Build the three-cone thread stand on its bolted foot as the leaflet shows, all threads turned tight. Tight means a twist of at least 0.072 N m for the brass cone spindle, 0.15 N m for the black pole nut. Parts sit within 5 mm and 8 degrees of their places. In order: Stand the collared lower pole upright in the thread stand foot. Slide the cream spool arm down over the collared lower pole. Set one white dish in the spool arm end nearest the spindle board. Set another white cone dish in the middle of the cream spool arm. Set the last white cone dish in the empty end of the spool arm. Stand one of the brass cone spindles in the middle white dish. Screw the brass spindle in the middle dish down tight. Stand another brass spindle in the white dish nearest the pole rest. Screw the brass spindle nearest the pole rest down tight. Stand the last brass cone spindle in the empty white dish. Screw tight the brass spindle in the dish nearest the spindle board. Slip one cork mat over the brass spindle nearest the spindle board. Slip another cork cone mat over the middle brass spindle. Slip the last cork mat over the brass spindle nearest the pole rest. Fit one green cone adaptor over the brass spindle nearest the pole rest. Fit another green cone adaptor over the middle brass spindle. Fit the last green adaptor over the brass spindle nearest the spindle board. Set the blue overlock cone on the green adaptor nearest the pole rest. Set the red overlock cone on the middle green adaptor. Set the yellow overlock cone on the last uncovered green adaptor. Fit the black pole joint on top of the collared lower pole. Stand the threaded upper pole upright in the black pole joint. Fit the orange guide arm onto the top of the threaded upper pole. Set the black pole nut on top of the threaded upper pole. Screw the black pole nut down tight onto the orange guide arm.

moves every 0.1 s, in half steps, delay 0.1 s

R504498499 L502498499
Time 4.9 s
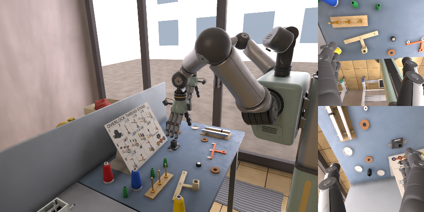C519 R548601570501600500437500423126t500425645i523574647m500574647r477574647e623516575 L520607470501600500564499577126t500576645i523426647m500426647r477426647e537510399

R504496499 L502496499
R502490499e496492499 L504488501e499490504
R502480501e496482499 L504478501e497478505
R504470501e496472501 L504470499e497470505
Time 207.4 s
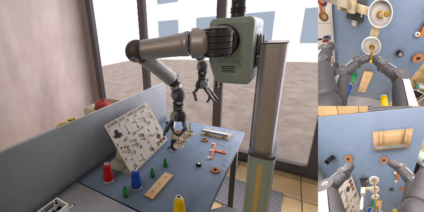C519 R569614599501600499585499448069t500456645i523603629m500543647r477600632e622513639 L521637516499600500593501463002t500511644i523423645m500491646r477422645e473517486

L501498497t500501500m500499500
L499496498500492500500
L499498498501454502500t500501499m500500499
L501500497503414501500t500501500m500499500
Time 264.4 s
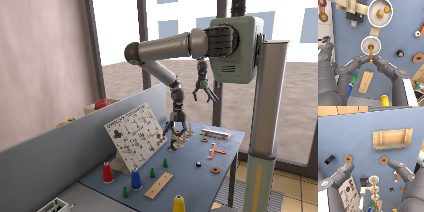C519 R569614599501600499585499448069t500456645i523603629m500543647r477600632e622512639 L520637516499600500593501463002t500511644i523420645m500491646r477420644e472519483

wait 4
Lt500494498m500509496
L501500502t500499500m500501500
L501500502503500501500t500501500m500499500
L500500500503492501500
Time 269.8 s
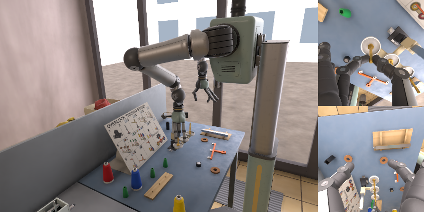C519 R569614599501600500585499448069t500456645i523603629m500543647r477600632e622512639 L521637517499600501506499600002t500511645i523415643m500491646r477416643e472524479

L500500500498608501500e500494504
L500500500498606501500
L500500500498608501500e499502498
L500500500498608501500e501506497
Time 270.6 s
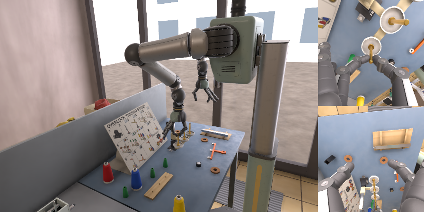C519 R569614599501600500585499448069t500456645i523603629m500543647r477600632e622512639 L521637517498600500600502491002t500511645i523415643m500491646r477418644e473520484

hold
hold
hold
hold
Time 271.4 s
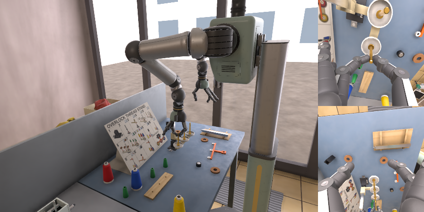C519 R569614599501600499585499448069t500456645i523603629m500543647r477600632e622512639 L521637517499600500593501462002t500511645i523415643m500491646r477418644e473517485

L501498497500500500500
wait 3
Lm500519491
L500500500t500494498m500509497
L501500502502498499500t500501500m500501500
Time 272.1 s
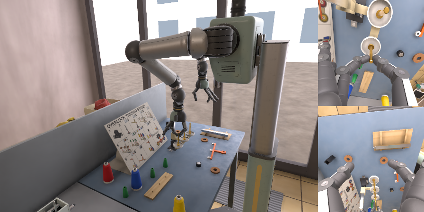C519 R569614599501600499585499448069t500456645i523603629m500543647r477600632e622512639 L521637516499600500593501462002t500511645i523415643m500491646r477418644e473517485

L501500502m500499500
L501500502500490500500
L500500500500454500500t500500499m500499499
L501498497503416501500t500501499m500498499
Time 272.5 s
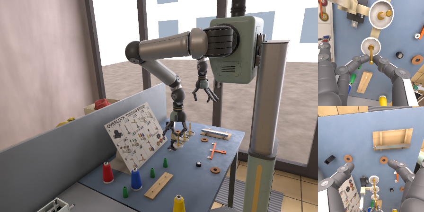C519 R569614599501600500585499448069t500456645i523603629m500543647r477600632e622512639 L521637517499600500595501469006t500513645i523415643m500490647r477418644e473518485

L501498494503398501500t500505500i500498499m500495500r500497499
L500500493502394499500t500506500i500491494m500495500r500489493
L501500494502394499500t500504500r500486490
L500500496502394499500i500488491m500498500r500488491e496522479
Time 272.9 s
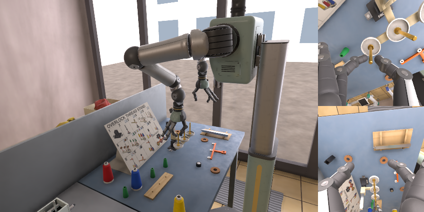C519 R569614599501600499585499448069t500456645i523603629m500543647r477600632e622512639 L521637517499600500590501544014t500517645i523411640m500485646r477412641e472523480

L501500497503394501500i500489491r500490492
L501498497503392501500i500491493r500492494
L503498498502392499500i500493494
L502500496502394499500i500496496e501520486
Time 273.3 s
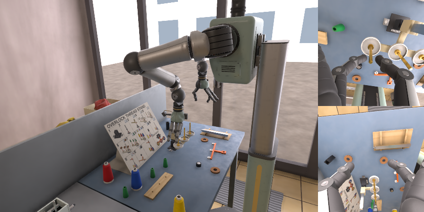C519 R569614599501600499585499448069t500456645i523603629m500543647r477600632e622512639 L521637517499600501531500595016t500518645i523402633m500484646r477399631e471529476

L502500496503394501500i500497497r500499499
L501500497503394501500
L501500497502392499500
L501500497502392499500
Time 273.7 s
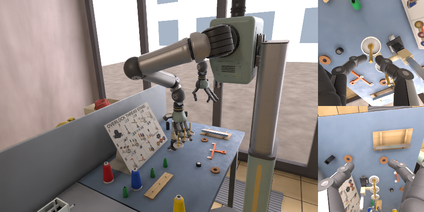C519 R569614599501600499585499448069t500456645i523603629m500543647r477600632e622512639 L521637517499600501454499589016t500518645i523398630m500484646r477399630e472534473

L501498497503394501500r500498498e503516489
L502498499503394501500e502508496
L502498499502394499500e500496504
L502500499502392499500
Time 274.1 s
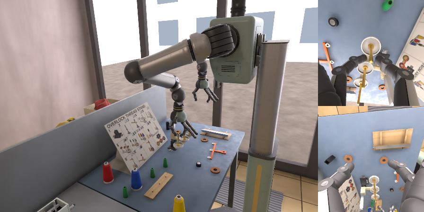C519 R569614599501600499585499448069t500456645i523603629m500543647r477600632e622512639 L521637517499600501404498528016t500518645i523398629m500484646r477399631e472537470

L501500497502392499500e501504497
L501498497502400499500e499490506
L501498497502438499500
hold
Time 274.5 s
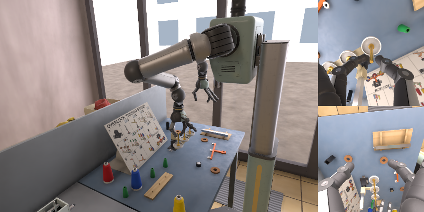C519 R569614599501600499585499448069t500456645i523603629m500543647r477600632e622512639 L521637517499600500410499456016t500518645i523398629m500484646r477399631e472537471

hold
L501498497501500502500
hold
L501498497500500500500
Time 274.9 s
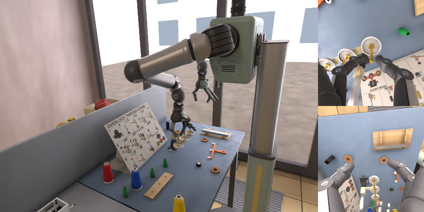C519 R569614599501600499585499448069t500456645i523603629m500543647r477600632e622512639 L521637517499600501412499452016t500518645i523398629m500484646r477399631e472537470

hold
Lt500499500m500501500r500498498
Lt500495500m500504500
hold
Lt500495500m500504500r500498498
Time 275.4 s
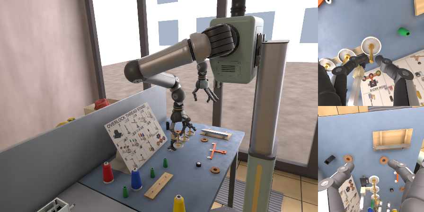C519 R569614599501600499585499448069t500456645i523603629m500543647r477600632e622512639 L521637517499600501412499452014t500517645i523398629m500485646r477399631e472537470

Lt500495500m500504500
Lt500495500m500504500
Lt500501500m500504500
Lt500498499m500503499
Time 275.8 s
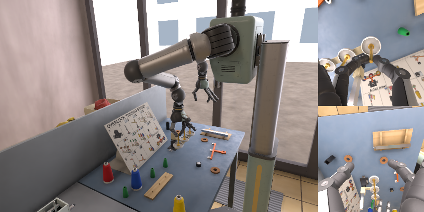C519 R569614599501600499585499448069t500456645i523603629m500543647r477600632e622512639 L521637517499600501412499452005t500512645i523398629m500489647r477400632e472537470

L501500497499506498500t500493497i500503503m500510496r500499499
L501500497499544498500t500487494i500506505m500516492r500503502e498486508
L501498497500586500500t500486494m500517491r500506505
L502498499500604500500i500506505m500518491r500506505
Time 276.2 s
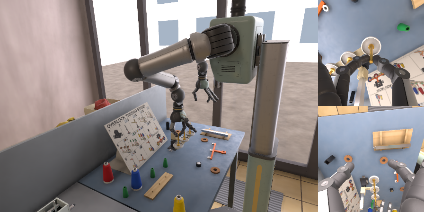C519 R569614599501600499585499448069t500456645i523603629m500543647r477600632e622512639 L521637517500600500404500473003t500511645i523401633m500491646r477404634e472535471

L501498497498606501500i500506505r500504503
L501498497498606501500i500507505r500504503e498474520
L501500497498608501500i500507505
L501500497500608500500
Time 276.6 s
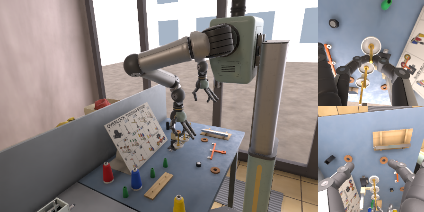C519 R569614599501600499585499448069t500456645i523603629m500543647r477600632e622512639 L521637517499600500414499550002t500511645i523409638m500491646r477409639e472531475

L501498497500606500500i500505503
L499498498500606500500e501470521
L499498498498606501500
L500498500498608501500i500502501r500501500
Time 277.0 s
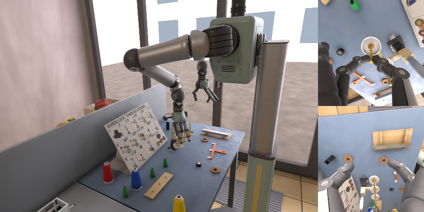C519 R569614599501600500585499448069t500456645i523603629m500543647r477600632e622512639 L521637517499600500477500597002t500511644i523414642m500491646r477410640e471525478

L502500499500606500500
L499498498500606500500i500502501e499496498
L499498498500606500500i500502501r500504502
L499500498500606500500i500502501r500506504e503500501
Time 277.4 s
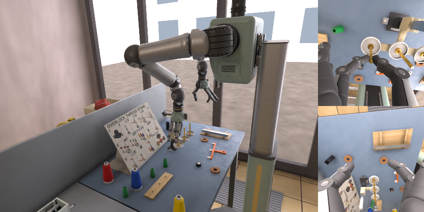C519 R569614599501600499585499448069t500456645i523603629m500543647r477600632e622512639 L521637517499600500554500584002t500511644i523416643m500491646r477412640e472522481

L500500500498606501500e501502502
L503500501498606501500i500502501r500504502e499500503
L502500499500606500500r500501500e500504496
L500498500500608500500
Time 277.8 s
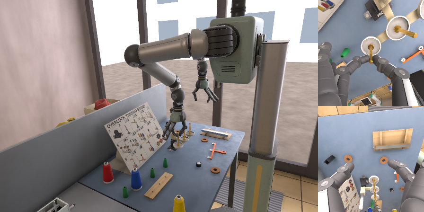C519 R569614599501600500585499448069t500456645i523603629m500543647r477600632e622512639 L521637517499600500598501521002t500511644i523418644m500491646r477418644e472521482

L500498500500600500500i500502501r500501500
L501500502500562500500r500503501
L501500502500522500500
Lr500503501
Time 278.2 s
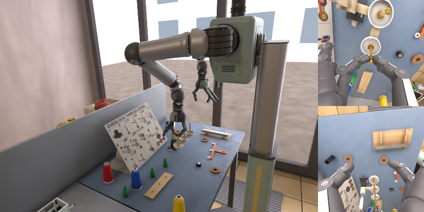C519 R569614599501600500585499448069t500456645i523603629m500543647r477600632e622512639 L521637517499600500593500464002t500511644i523420644m500491646r477420644e472519484

hold
L501500497500500500500
hold
hold
hold
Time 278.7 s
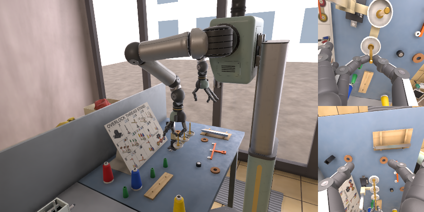C519 R569614599501600499585499448069t500456645i523603629m500543647r477600632e622512639 L521637516499600500593500462002t500511645i523420645m500491646r477422645e472519484

L501498497500500500500
hold
hold
hold
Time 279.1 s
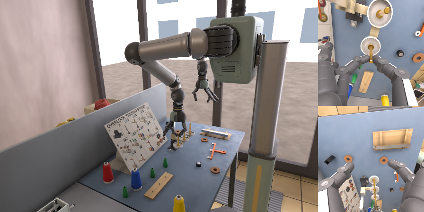C519 R569614599501600499585499448069t500456645i523603629m500543647r477600632e622512639 L521637516499600500593500462002t500511645i523420645m500491646r477422645e472519484

hold
L500500500t500494498m500510496
L501500502503498501500t500500499m500501500
Lt500501500m500499500
L501500502500492500500
L500500500500454500500t500500499m500499500
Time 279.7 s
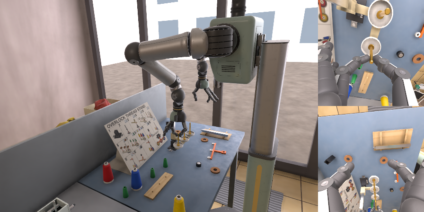C519 R569614599501600500585499448069t500456645i523603629m500543647r477600632e622512639 L521637517499600501593501463005t500513645i523420645m500490646r477422645e472519484

L501498497502416499500m500499500
L500498493502396499500t500505500i500499499m500495500r500498499
L500500493502394499500t500506500i500488493m500495500r500488494
L501500494502394499500t500505500i500486492r500483491
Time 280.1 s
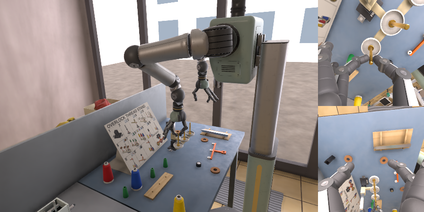C519 R569614599501600499585499448069t500456645i523603629m500543647r477600632e622512639 L521637517499600500599501515008t500514644i523420644m500488646r477422645e472523480

L501500497501394502500t500502500i500487491m500497500r500484490e498522485
L501500497501392502500i500490493r500488491
L503498498502392499500i500492493r500492493
L502498496502394499500i500491492r500493495
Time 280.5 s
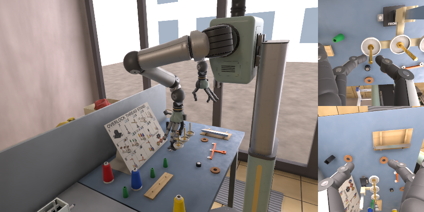C519 R569614599501600499585499448069t500456645i523603629m500543647r477600632e622512639 L521637517499600500558500582016t500518645i523406636m500484646r477404635e471529476

L500500496500394500500e502520487
L501500497500394500500i500496496
L502498499503392501500i500496496
L502500496503394501500
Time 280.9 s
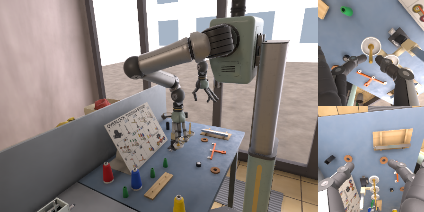C519 R569614599501600499585499448069t500456645i523603629m500543647r477600632e622512639 L521637517500600500482500598017t500518645i523401633m500483646r477398629e472534472

L502500496503394501500i500496496e503516489
L501500497502392499500
L501498497502394499500e500494504
L501498497500394500500i500494494
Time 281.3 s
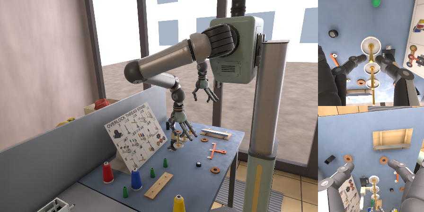C519 R569614599501600499585499448069t500456645i523603629m500543647r477600632e622512639 L521637517499600501416499555017t500518645i523402633m500483646r477398629e472538469

L500498500500394500500e501502502
L502500499502392499500e499496503
L502498499503402501500i500496496
L501498497501438502500
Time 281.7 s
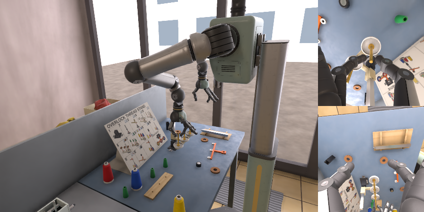C519 R569614599501600499585499448069t500456645i523603629m500543647r477600632e622512639 L521637517499600500402499478017t500518645i523401632m500483646r477398629e472537470

L500500496500478500500
L501500497
hold
Lt500499500i500496496m500501500
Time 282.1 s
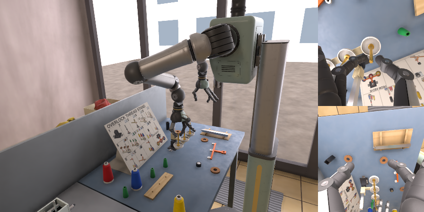C519 R569614599501600499585499448069t500456645i523603629m500543647r477600632e622512639 L521637517499600500412499452017t500518645i523402633m500483646r477398629e473538470

L502498496t500496500m500504500
L502498496502500499500
Lt500496500m500504500
Lt500496500m500504500
Lt500496500m500504500
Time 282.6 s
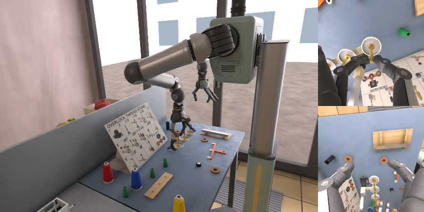C519 R569614599501600499585499448069t500456645i523603629m500543647r477600632e622512639 L521637517500600501412500452009t500514645i523402633m500487646r477398629e472538469

Lt500501500m500504500
Lt500501500m500505500
L501500497500506500500t500498499m500503499
L501500497500542500500t500492497i500498498m500509496r500503503e496484509
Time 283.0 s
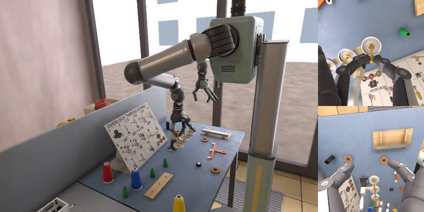C519 R569614599501600499585499448069t500456645i523603629m500543647r477600632e622512639 L521637517500600501412500453006t500514645i523402633m500491647r477398629e472538469

L501498497501582502500t500487495i500501501m500515492r500506505
L501498497501602502500t500486494i500504503m500517491r500506505
L501498497498604501500i500505504r500506505
L501500497498604501500i500505504m500517491r500506505
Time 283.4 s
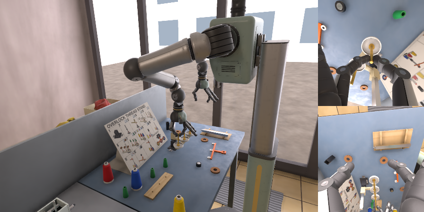C519 R569614599501600499585499448069t500456645i523603629m500543647r477600632e622512639 L521637517500600501401499511002t500512644i523405636m500492646r477403634e472535471

L501500497498604501500t500488495i500506504r500507505e497474518
L501498497498604501500i500504502
L499498498501604502500
L499500498501604502500i500504502r500504502
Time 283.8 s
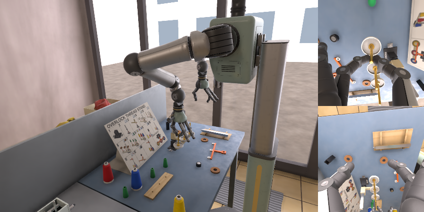C519 R569614599501600499585499448069t500456645i523603629m500543647r477600632e622512639 L521637517499600501438499578002t500512644i523412640m500492646r477410639e471530475

L499498498498604501500i500507504r500505503
L500498500498604501500e503474524
L502498499500604500500i500506503m500518491r500505503
L500498500501604502500
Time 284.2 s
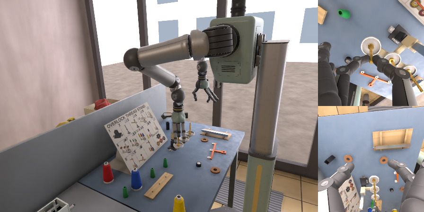C519 R569614599501600500585499448069t500456645i523603629m500543647r477600632e622512639 L521637517499600501511499599002t500511644i523417643m500491646r477415642e471525479

L500498500499598503500e500496504
L499498498498562501500i500503501
L501500497
hold
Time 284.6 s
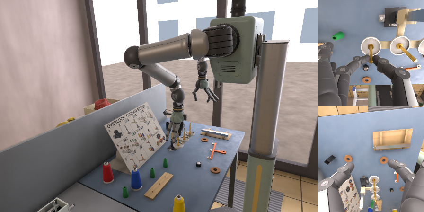C519 R569614599501600500585499448069t500456645i523603629m500543647r477600632e622512639 L521637517499600500562500578002t500511644i523421645m500491646r477418644e472523480

hold
Lt500491496m500515493
L502498499502502499500t500497499m500506498
Lt500501500m500499500
L499500498500494500500
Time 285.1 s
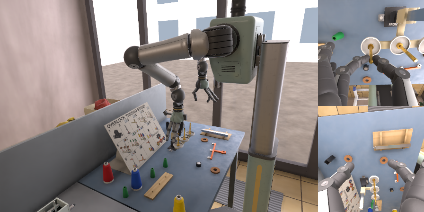C519 R569614599501600499585499448069t500456645i523603629m500543647r477600632e622512639 L521637517500600501563500578003t500511644i523422645m500491646r477418644e472523480

L499500498500470500500t500501500
L501504497500450500500t500501500m500500499
L500528496500462500500t500503500m500498500
L500554496t500506500i500493497m500494500r500494497
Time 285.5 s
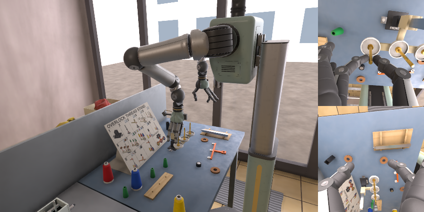C519 R569614599501600499585499448069t500456645i523603629m500543647r477600632e622512639 L521638517500600501546500589006t500513645i523422645m500489646r477418644e471525479

L500558496t500505500i500484491m500493500r500489493
L500548496t500504500i500484490m500495500r500486490
L501532497i500485490m500498500
L502520496i500490493r500492494e504526488
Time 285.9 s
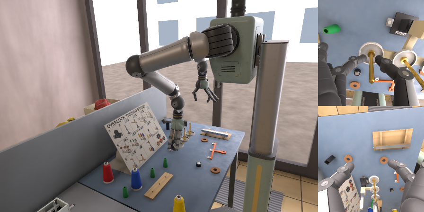C519 R569614599501600499585499448069t500456645i523603629m500543647r477600632e622512639 L520649517500600500540500592017t500518645i523410639m500483646r477410639e473533479

L501508497i500493495e502518487
Li500495496r500494495e500504496
hold
Lr500496497
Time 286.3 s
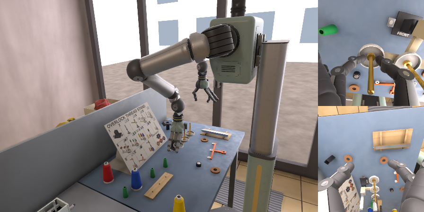C519 R569614599501600499585499448069t500456645i523603629m500543647r477600632e622512639 L521652517500600500540500592018t500519645i523399631m500482646r477403634e474536477

Lt500499500m500501500r500494495
L501498497501500502500t500496500m500504500
hold
L501500497503500501500t500496500m500504500r500498498
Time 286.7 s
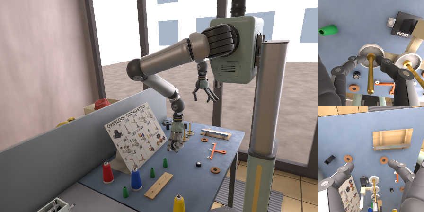C519 R569614599501600499585499448069t500456645i523603629m500543647r477600632e622512639 L520652517499600501540500592016t500518645i523397629m500483646r477400631e474536477

Lt500501500m500505500
Lt500496498m500508497
Lt500486494i500503503m500521490r500502501
Lt500478489i500506505m500531481r500504503
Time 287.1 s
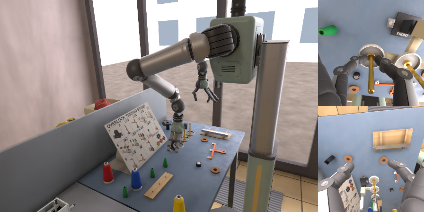C519 R569614599501600499585499448069t500456645i523603629m500543647r477600632e622512639 L520652517499600502540499592012t500516645i523397629m500487647r477400631e474536477

Lt500484493i500507506m500523488r500505504
Li500506505m500522489r500503502
L500500500500512500500t500486494i500506505m500523488r500501501
L500500500500526500500t500485493i500504503m500524487
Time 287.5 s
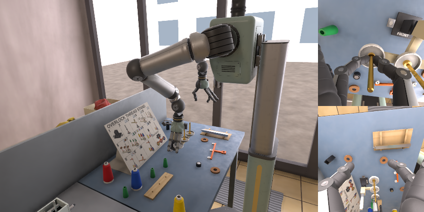C519 R569614599501600499585499448069t500456645i523603629m500543647r477600632e622512639 L520652516499600501540499592003t500512643i523404635m500490645r477408638e474536477

L500500500500534500500t500484493i500503502m500526486r500499499e500500500
L500500500501536502500t500484492i500502501m500527485e501510490
L500500500501536502500t500483492i500502501m500528484r500501500
L500500500500534500500t500482491i500504502m500530482r500504502
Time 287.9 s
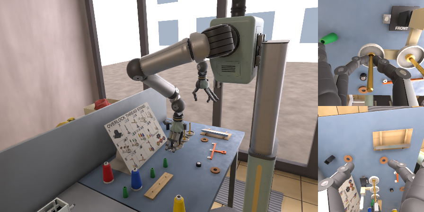C519 R569614599501600499585499448069t500456645i523603629m500543647r477600632e622512639 L520651517499600501560500580003t500511643i523409638m500490645r477409638e474536477

L500500500500534500500t500481490i500506503m500531481r500506503
L500500500500534500500i500506504r500507504e500504496
L500500500502528499500t500480490i500507504m500532480r500507504
L500500500502518499500t500480489i500506503r500507504e498506489
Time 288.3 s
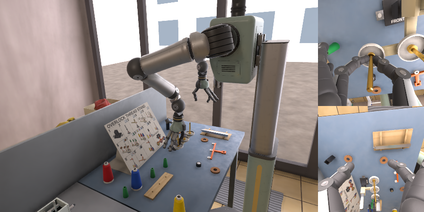C519 R569614599501600499585499448069t500456645i523603629m500543647r477600632e622512639 L520651517499600501578501563003t500511643i523414641m500490645r477414641e474536478

L501500497500494500500i500503501e501500502
Li500502501
Li500503501
hold
